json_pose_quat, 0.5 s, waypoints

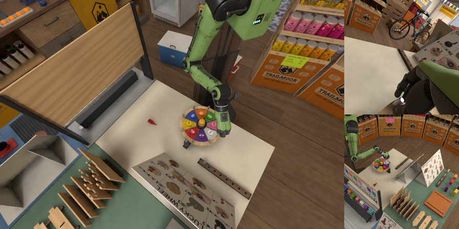R 412 -232 72, 6 -4 -100, 98 -18 7, 14, tips 15 32 124, 25 60 125, 5 61 126, -10 43 57. Base. Camera 630 -526 849, -46 9 -89, 31 95 -6
{"arm": {"position": [0.412, -0.232, 0.072], "rotation": [0.035, 0.769, 0.638, 0.010], "gripper": 0.014, "thumb": [0.015, 0.032, 0.124], "index": [0.025, 0.060, 0.125], "middle": [0.005, 0.061, 0.126], "ring": [-0.010, 0.043, 0.057]}, "base": [0.000, 0.000, 0.000]}

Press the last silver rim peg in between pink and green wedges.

{"arm": {"position": [0.448, -0.275, 0.105], "rotation": [0.052, 0.807, 0.588, 0.005], "gripper": 0.030, "thumb": [0.016, 0.023, 0.124], "index": [0.024, 0.069, 0.125], "middle": [0.007, 0.070, 0.126], "ring": [-0.010, 0.040, 0.066]}}
